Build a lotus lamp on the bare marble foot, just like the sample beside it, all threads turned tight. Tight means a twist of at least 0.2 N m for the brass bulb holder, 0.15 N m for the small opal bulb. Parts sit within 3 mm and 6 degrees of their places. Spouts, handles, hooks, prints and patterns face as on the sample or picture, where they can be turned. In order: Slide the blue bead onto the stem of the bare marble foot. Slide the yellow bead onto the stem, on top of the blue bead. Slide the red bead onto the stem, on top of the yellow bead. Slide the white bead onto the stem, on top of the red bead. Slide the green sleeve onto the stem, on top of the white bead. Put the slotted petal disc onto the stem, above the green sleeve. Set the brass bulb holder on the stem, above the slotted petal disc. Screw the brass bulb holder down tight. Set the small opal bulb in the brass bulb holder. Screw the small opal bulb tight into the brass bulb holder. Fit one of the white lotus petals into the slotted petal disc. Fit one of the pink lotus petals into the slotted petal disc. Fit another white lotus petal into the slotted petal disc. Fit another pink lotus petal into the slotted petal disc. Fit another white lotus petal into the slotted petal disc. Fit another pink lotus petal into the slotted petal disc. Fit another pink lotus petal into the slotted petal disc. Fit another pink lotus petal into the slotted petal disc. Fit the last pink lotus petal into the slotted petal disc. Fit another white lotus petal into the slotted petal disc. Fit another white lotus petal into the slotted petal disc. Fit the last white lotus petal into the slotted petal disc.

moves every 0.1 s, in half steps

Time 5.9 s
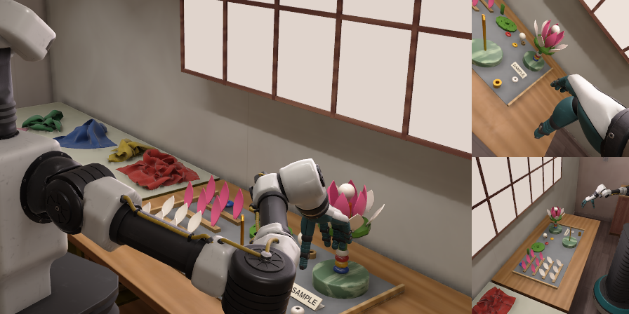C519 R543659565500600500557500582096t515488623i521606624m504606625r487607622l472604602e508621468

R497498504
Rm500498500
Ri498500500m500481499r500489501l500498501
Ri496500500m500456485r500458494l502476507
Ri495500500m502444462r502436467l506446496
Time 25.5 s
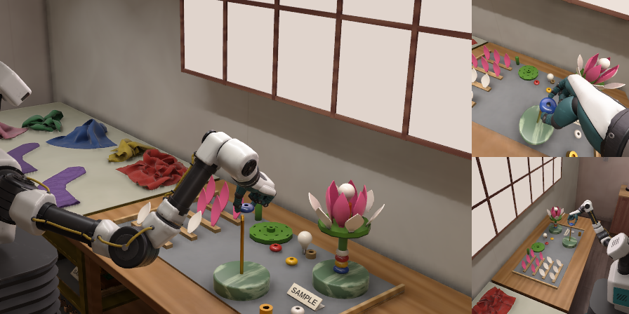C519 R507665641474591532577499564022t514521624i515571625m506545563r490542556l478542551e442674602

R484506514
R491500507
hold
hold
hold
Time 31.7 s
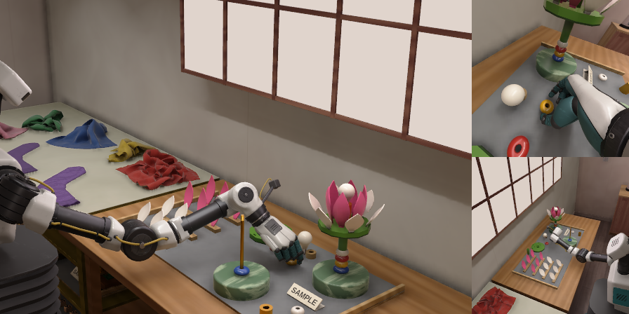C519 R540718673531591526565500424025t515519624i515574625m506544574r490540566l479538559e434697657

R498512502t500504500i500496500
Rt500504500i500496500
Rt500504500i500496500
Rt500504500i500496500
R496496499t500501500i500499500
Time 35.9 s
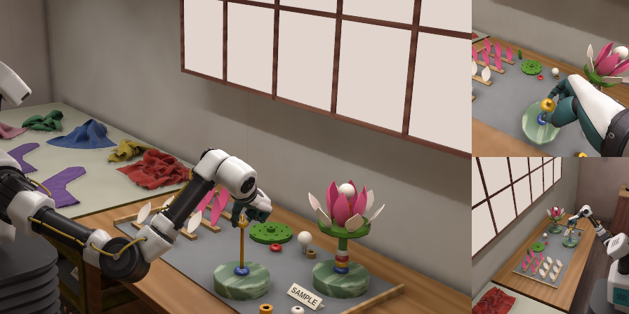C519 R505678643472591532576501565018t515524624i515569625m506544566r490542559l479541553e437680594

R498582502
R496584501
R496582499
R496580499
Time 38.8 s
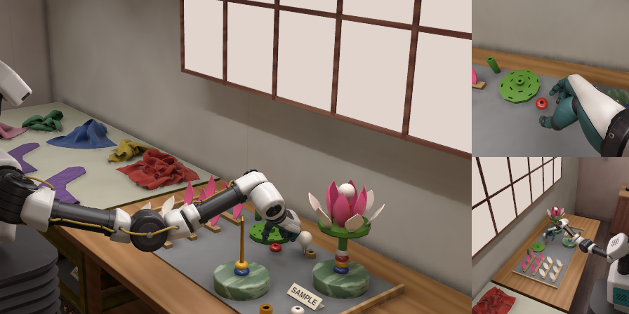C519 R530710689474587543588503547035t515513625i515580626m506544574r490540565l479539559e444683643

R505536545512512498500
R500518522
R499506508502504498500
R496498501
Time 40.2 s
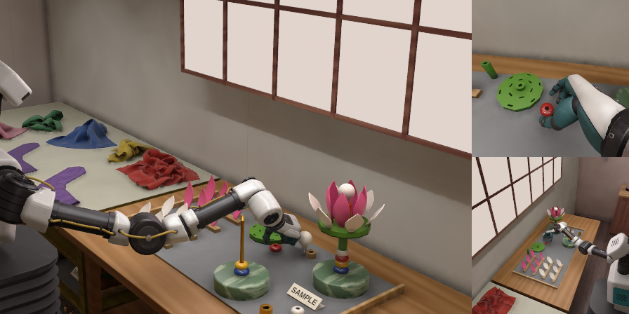C519 R531714694477585548590500543035t515513625i515580626m506544574r490540566l479539560e442687645

R496512499
R494520501i500495500
R494520501t500504500i500494500
R494518501t500504500i500494500
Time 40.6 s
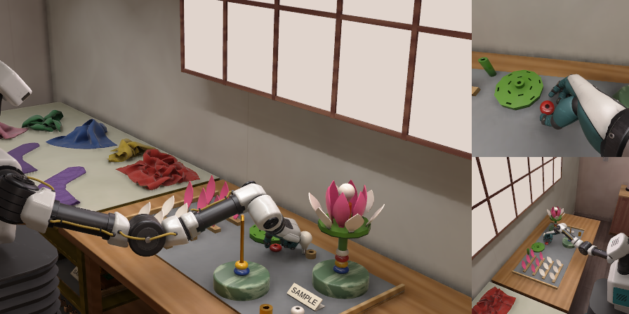C519 R531717694477585548590500543027t515518625i515575626m506544574r490540566l479539560e442688645

R496510499t500504500i500494500
R496504499t500505500i500494500
Rt500505500i500494500
Rt500501500i500498500
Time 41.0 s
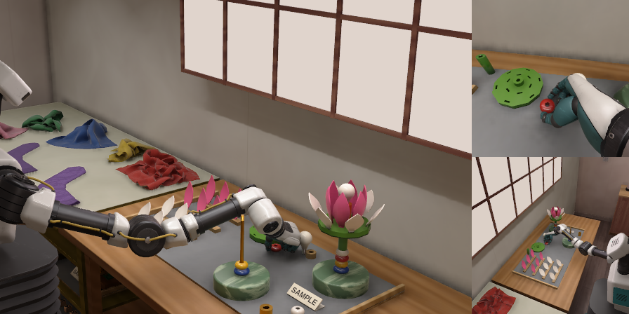C519 R531719694477585548590500543020t515521625i515569626m507544574r490540566l479539560e442688645

Rt500505499i500494499l500500499
Rt500510498i501490497m500500497r500500497l500500497
Rt500511498i501489497
Rt501513497i502487497m500500497l501500497
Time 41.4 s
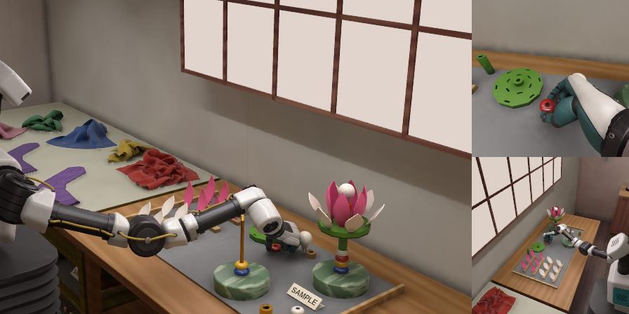C519 R531719694477585548590500543019t515522625i515567625m507544572r491540564l479539557e442688645

R496488501m500500497r500500497l501501497
R496472501t500514497m500500497
R493446495502498500500m500500497r500500497l500500498
R487422482500494500500m500500497r499500497l500500498
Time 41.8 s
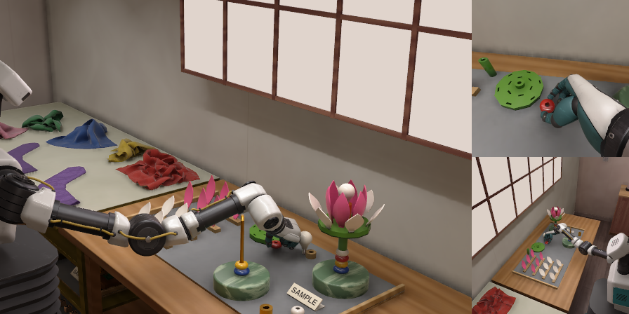C519 R531715694477585548590500543018t515523624i515567626m507544568r491540561l479540555e442687645

R479408464500490500500i501487496m500500497l500500498
R474406447500488502500m500500497r500501498l500501498
R468410434499488504500
R465414428500488502500m500500497r500501499l500501499
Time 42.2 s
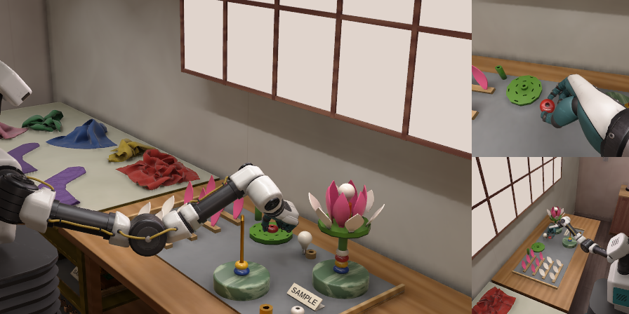C519 R527698684473585546587501549018t515523624i515567625m507544565r490540558l479540552e444684638

R461416427500490502500
R459418425500490502500m500501498r499501499l500501499
R457418424500490500500
R457418424500490500500
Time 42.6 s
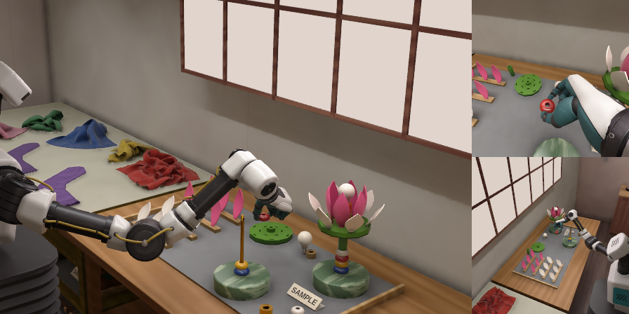C519 R520683670470585544584502555018t515523624i515567625m507545562r490541557l478541551e445682626

R457418424502490500500r500501499
R457420424502490498500
R456430422502490498500
R454446420500490498500
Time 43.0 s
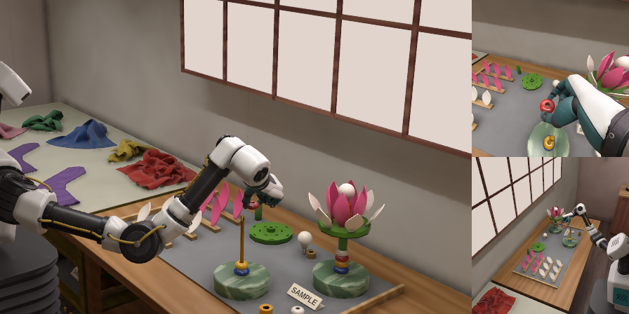C519 R512668655468585542580500560018t515523624i515567625m507545562r490542556l478542551e445676613

R461470427500490500500
R471492443500492500500
R483504467500494500500
R490504486
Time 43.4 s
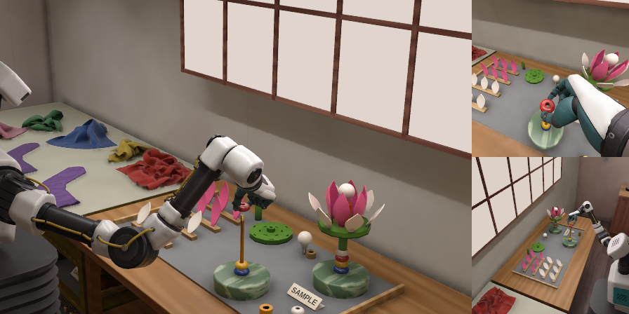C519 R506666643466585540577500564018t515523624i515567625m507545562r490542556l478542551e441674601

hold
hold
hold
R498504500502500502500
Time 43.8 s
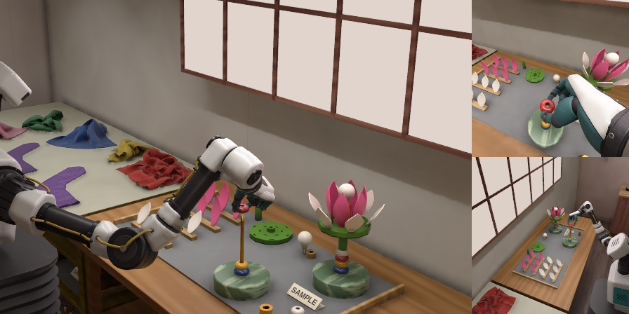C519 R506666643466585540576500565018t515523624i515567625m507545562r490542556l478542551e441674600

R498514500
R498522502502500502500
R496526501
R496544501
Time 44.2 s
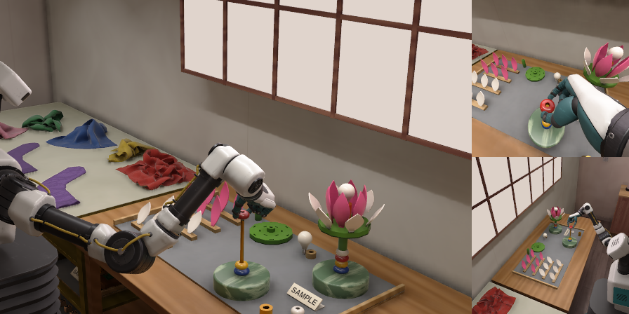C519 R506671643465584541576500565018t515523624i515567625m507545562r490542556l478542551e440676598

R496564499
R496580499
R496586499
R496590499
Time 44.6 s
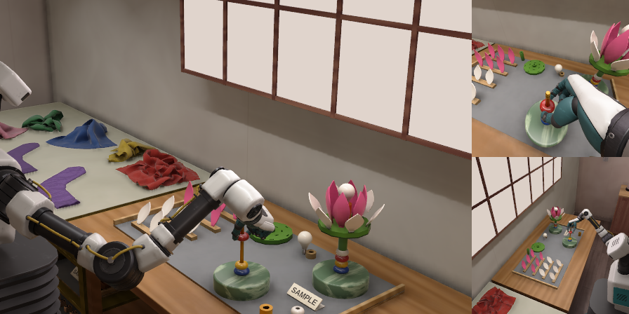C519 R506688643464584541576501565018t515523624i515567625m507545562r490542556l478542551e435680591

R496586501
R496572499
R498552500
R498526500
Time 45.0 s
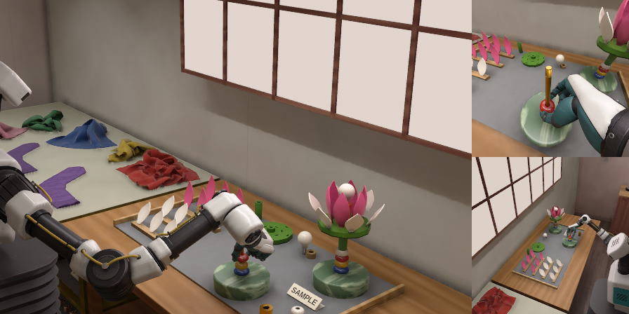C519 R506701643464584541576500565018t515523624i515567625m507545562r490542556l478542551e431684587

R496508501
hold
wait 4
R498498502
hold
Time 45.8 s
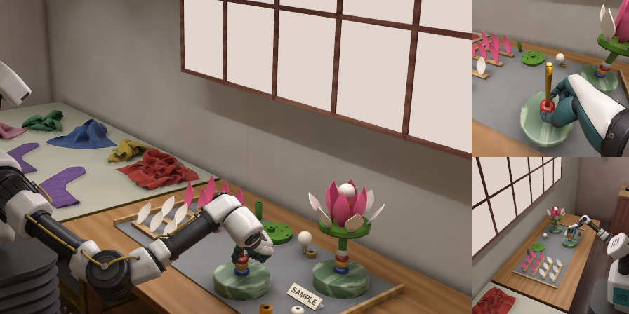C519 R506702643465584541576500565018t515523624i515567625m507545562r490542556l478542551e431685587

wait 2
Rt500507499i501494499
R498494500t499500500i500499500
R503486492t500498500i500502500
R511478483t500496500i500504500
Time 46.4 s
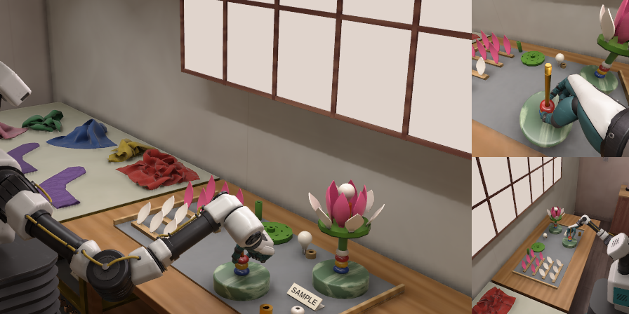C519 R507701642464584541576501565020t515521625i515568626m507545562r490542556l478542551e431685587

R521466473500504500500t500490500i500512500m500499503r500499502l500499501
R528464462500512500500t500493500m500499506l500499504
R540482452498526500500r500499506l500499503
R552508441498540502500m500500506l501499505
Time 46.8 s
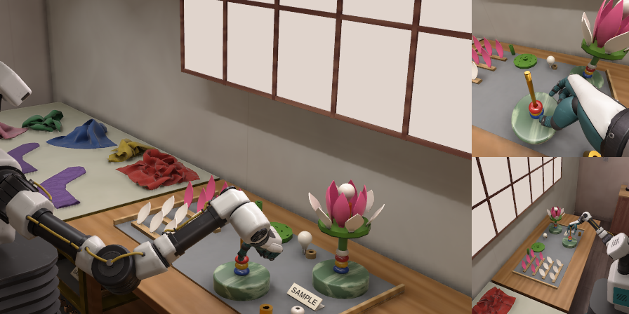C519 R513696636468584544581501559033t515514625i515579626m507544567r490541559l478541554e434682590

R559528434498548500500m499500506l500500503
R564538431498550500500t500501500r500500502l500500503
R564542431498550498500t500501500m500500504r500500502l500500502
R561542433498552498500r500500502
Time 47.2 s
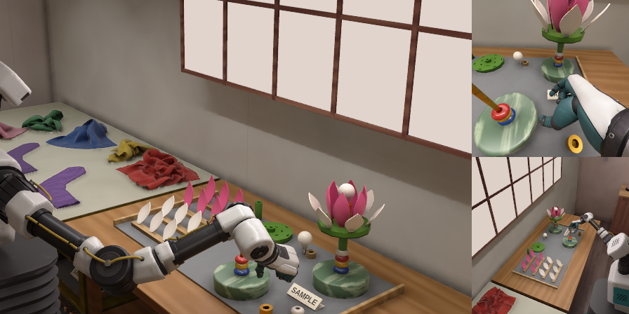C519 R526704623483584551595502530033t515514625i515580626m506544573r490541563l478540558e433683589

R557540434499550496500r500500502
R552538439499548496500r500500502l501500501
R539532456498538498500
R525524472498528498500l500499501
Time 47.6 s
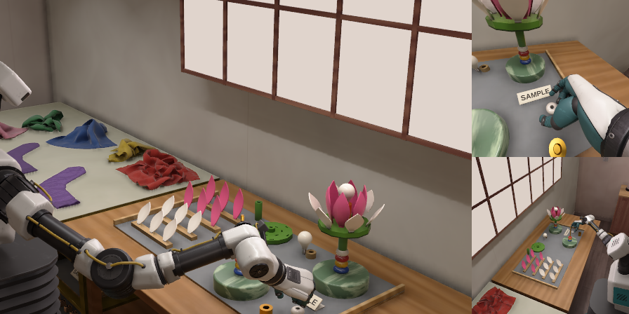C519 R538712611500585553600501499032t515514625i515580626m507544574r490541566l479540559e433685590

R510512487500516498500l500499501
hold
hold
hold
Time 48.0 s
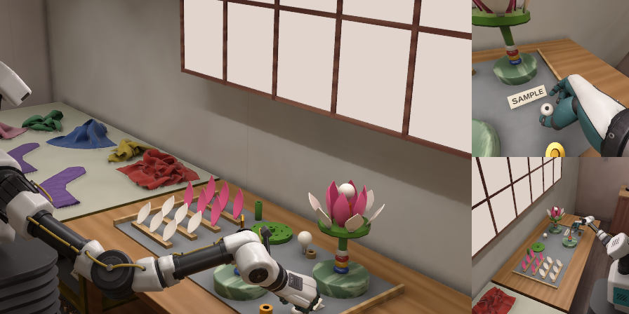C519 R540714609504585553600500492032t515514625i515580626m507544574r490541566l479539560e433686591

hold
hold
R494494501
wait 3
R496508501t500505500i500495500
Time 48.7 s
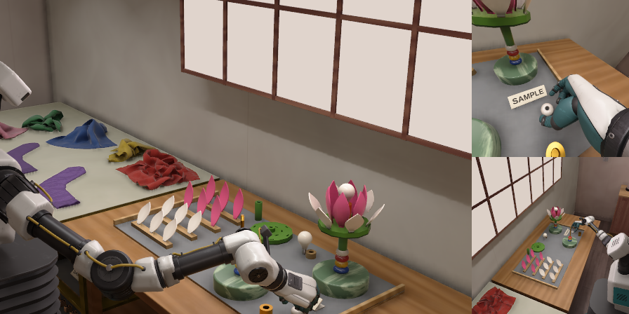C519 R540714609504585553600500492032t515514625i515580626m507544574r490541566l479539560e432686590

R494522501
R493528503t500505500i500494500
R494522501t500504500i500494500
R496510501t500504500i500494500
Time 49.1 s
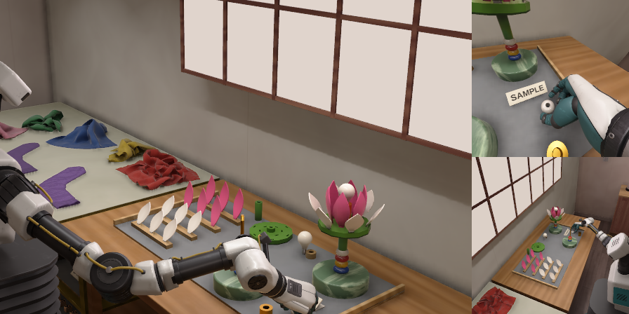C519 R539719609504585553600500492024t515520625i515573626m507544574r490541566l479539560e432688590

Rt500504500i500494500
Rt500505500i500493500
Rt500505500i501493500
Rt499501500i500498500
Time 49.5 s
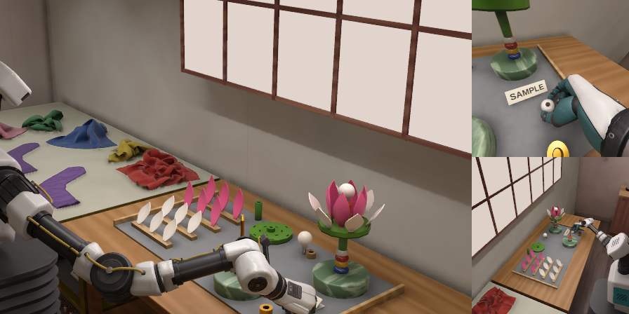C519 R539719609504585553600500492017t515523625i515567626m507544574r490541566l479539560e432688591

Rt500505498i501494498m500500499l500500499
Rt500510497i501490497m500500497r500500497l501500497
Rt501512497i501489497
Rm500500497r500500497
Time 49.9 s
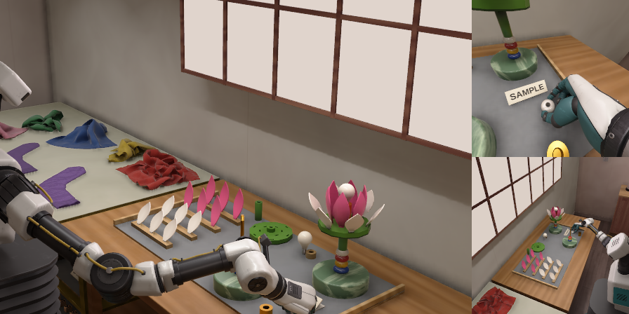C519 R539719609504585553600500492016t515524624i515566625m507544572r490540564l479539558e432688591

R494486501i502489497m500500497r500500497l501501497
R494470499498500500500m500500497
R491444505498494500500t502512498m500500497r500500497
R483418516500486500500m500500497r500500497l500500498
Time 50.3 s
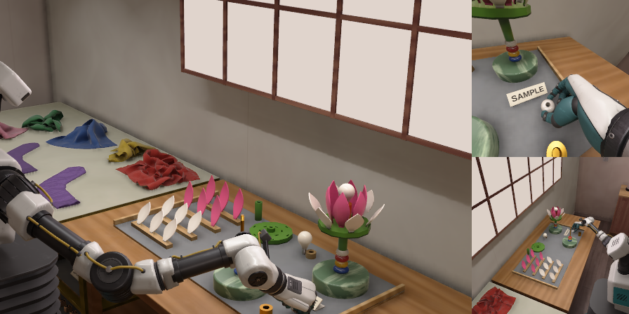C519 R539715610504585553600500493016t515524624i516566625m507544569r490540561l479540555e432687590

R471400530500474500500m500500497l500500498
R459398542500468502500m500500497r500501497l500500498
R449400551502464502500
R447404554502464500500m500500497l500501499
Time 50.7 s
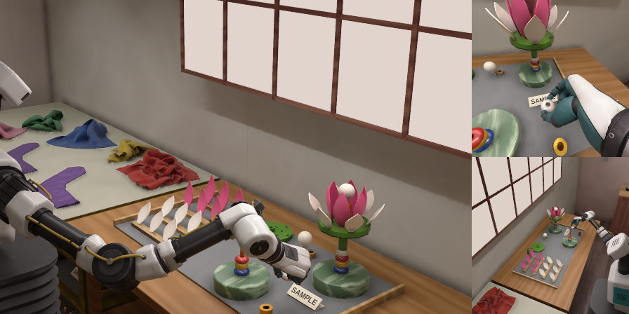C519 R532697617493585552599501513015t516525624i516566625m507544565r490541558l479540552e434681590

R445404554502464500500
R443404556502464500500m500501498r499501499l500501499
R440406557502464498500
R440408557504466499500
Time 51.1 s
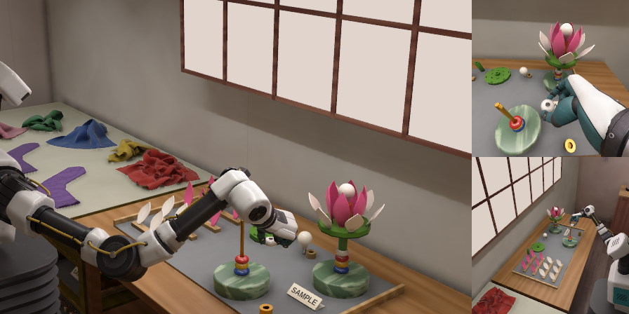C519 R522679628481584550593500536016t516525624i516566625m507545563r490542557l478541551e437676593

R438416559504466499500
R435432563502462498500
R438456557498464498500
R450482547496470499500
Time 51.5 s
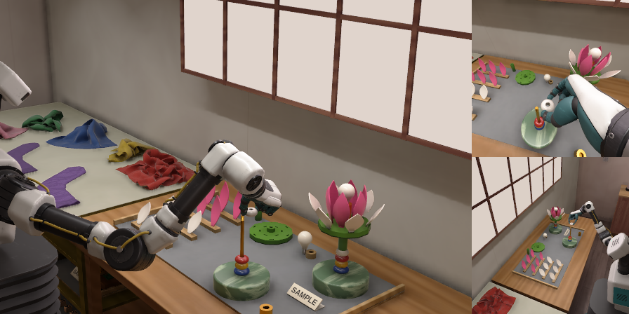C519 R510666639470584545582498557016t516525624i516566625m507545563r490542557l478541551e440674598

R469498528496480501500
R484502514
hold
hold
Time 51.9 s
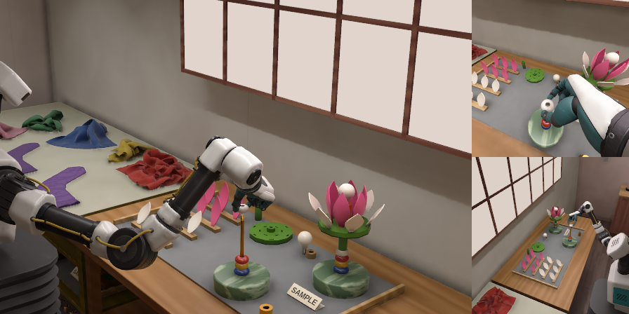C519 R506666643466585540576500564016t516525624i516566625m507545563r490542557l478541551e441674600

hold
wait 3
R498496500
hold
R498496500500498500500
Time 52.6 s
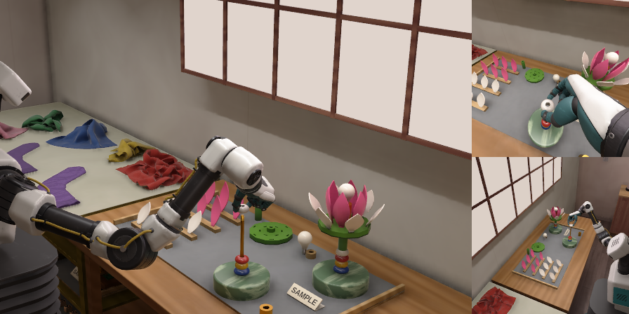C519 R506666643466585540577500564016t516525624i516566625m507545563r490542557l478541551e441674600

hold
R496496501
hold
R496500501
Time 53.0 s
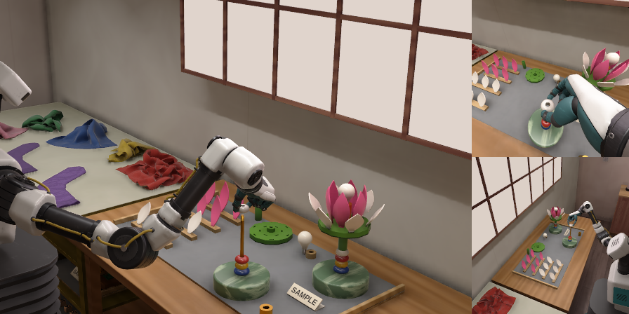C519 R506666643465585540576500565016t516525624i516566625m507545563r490542557l478541551e441674601

R496508501498500502500
R495514503
R495518503
R496528501
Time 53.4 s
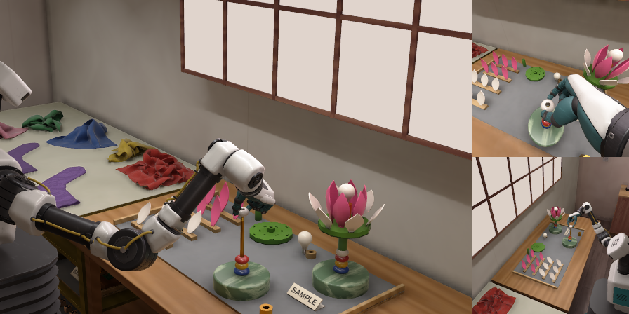C519 R506669643465585539576502565016t516525624i516566625m507545563r490542557l478541551e441675600

R496544499t503512497i501489497r500501499l500501499
R496560499
R496574499
R496580499
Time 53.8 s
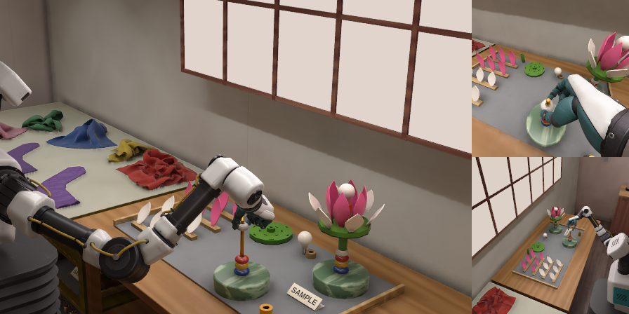C519 R506681643465585539576502565016t517525624i515566625m507545563r490543556l478542551e437680594

R496582501
R496572501t500511497
R496556499
R496534499
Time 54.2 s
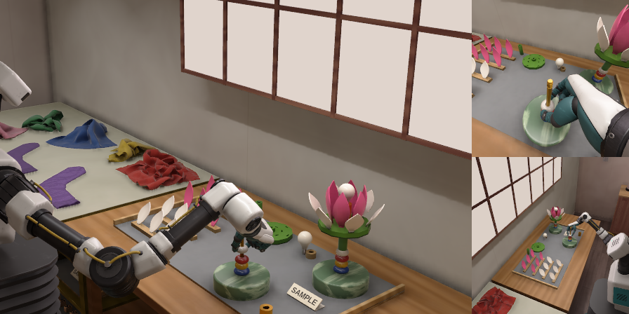C519 R506696643465585539576502565016t517525624i515566625m507545563r490543556l478542550e432683588

hold
R496500501
hold
hold
Rt500506499i501494499
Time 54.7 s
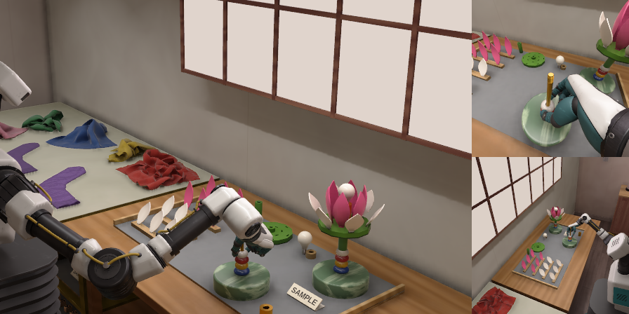C519 R506698643465585539576501565016t517525624i515566625m507545563r490543556l478542550e432684588

R498492498t500501500i500499500
R506482491t500498500i500502500
R515470482t500496500i500504500
R528462478499500496500t499492500i500510500m500499503r500499502l500499501
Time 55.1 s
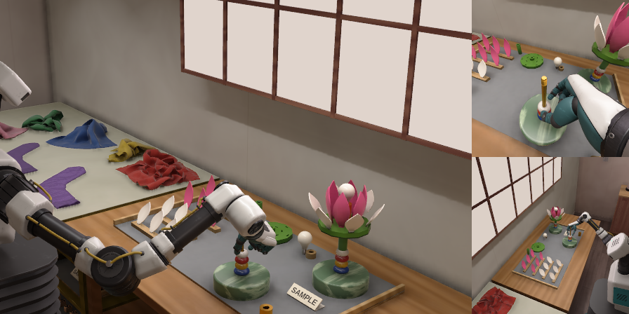C519 R508694641465585539576501565020t517522624i515569626m507545563r490543556l478542550e433683590

R537462486497502491500t499494500i500509500m500499507r500497503l501498505
R547476524500504490500t499497500m500498507r500498506l500498504
R551492563502506488500m499499507r500499504l501498506
R541504598504504490500t499500500m499500505r500500503
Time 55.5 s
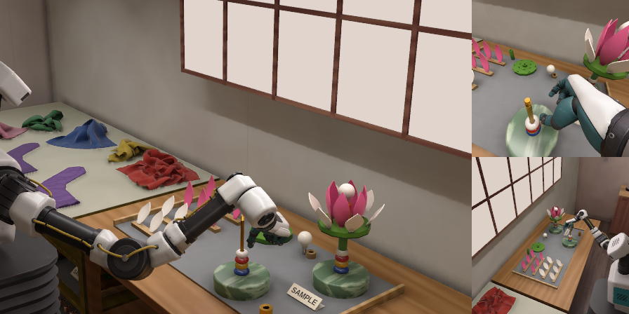C519 R518691647472587541578496563027t516518624i515576626m506543571r490540561l478539556e440683603

R526508614501504492500r500500502l501499504
R513508622501504496500r500500502
R505506624501504496500m500500501r500500502
R502506626503506496500r500500502
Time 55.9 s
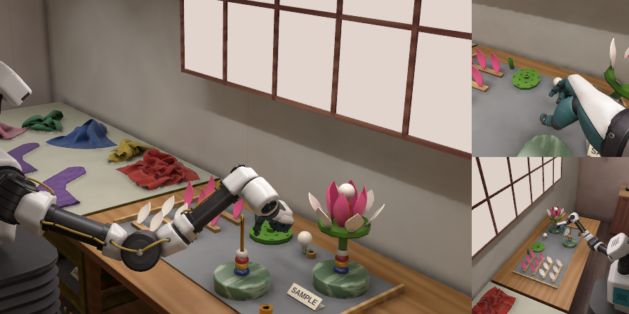C519 R522694670475587542579494561028t515517624i515577626m506543574r490540564l479539559e443686622

R500508626503506496500r500500502
R499508623503508496500r500500502
R497508623503508494500
R495508621503508494500
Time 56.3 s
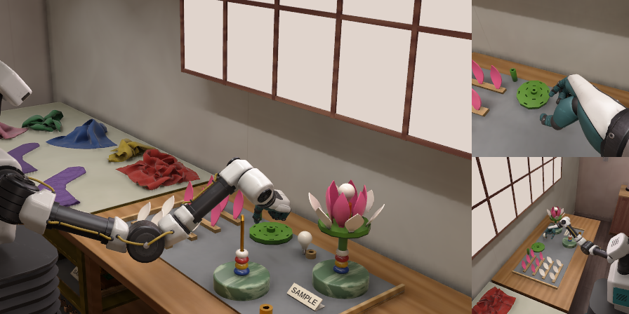C519 R522696695479587545582490557028t515517624i515577626m506543574r490540566l479539559e442689639

R495508623503508494500
R492508624503510494500
R490508624503510492500
R489508622503512492500
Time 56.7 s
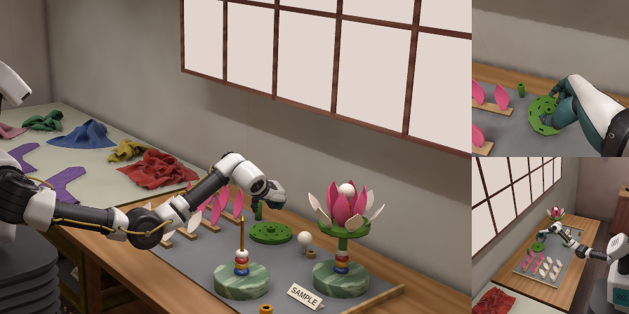C519 R522698719485587547584486552028t515517624i515577626m506543574r490540566l479539559e438689657

R489508620503512492500
R485512619504512490500
R484514613504512490500
R484516587501510492500
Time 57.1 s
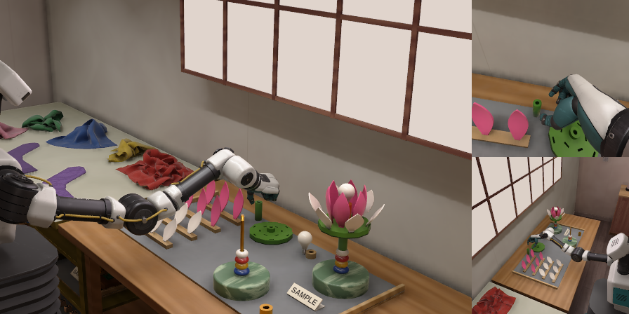C519 R520701742493586550587481545028t515517624i515577626m506543574r490540566l479539559e432685672

R489512559501508494500
R493508529501506496500
hold
hold
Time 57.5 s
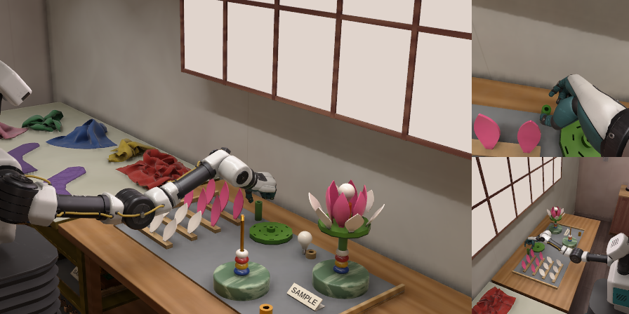C519 R520703748497586551588479542028t515517624i515577626m506543574r490540566l479539559e430684677

hold
hold
R496506499t500505500i500495500
R496516499
R496526499i500495500
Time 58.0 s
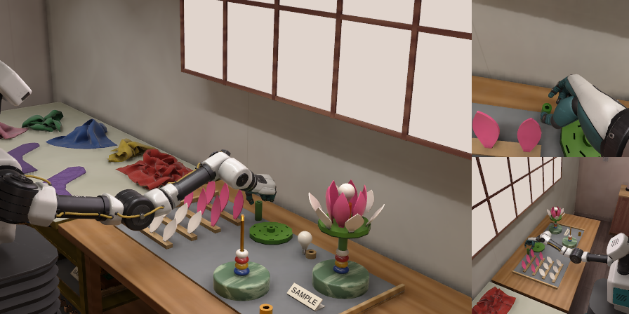C519 R520706748497586550588479542022t515521624i515573626m506543574r490540566l479539559e430684677

R496526499t500504500i500495500
R496522499i500495500
R496514499t500504500i500494500
Rt500504500i500494500
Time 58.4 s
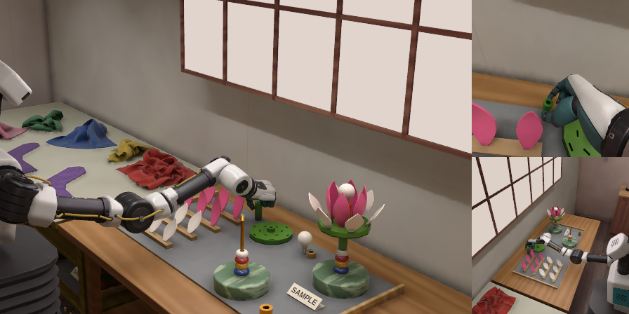C519 R520710748497586551588479542016t515525624i515567626m506543574r490540566l479539559e429686677

Rt500504500i500494500
Rt500504500i500494500
Rt499504500i500494500
Rt500503499i500495498
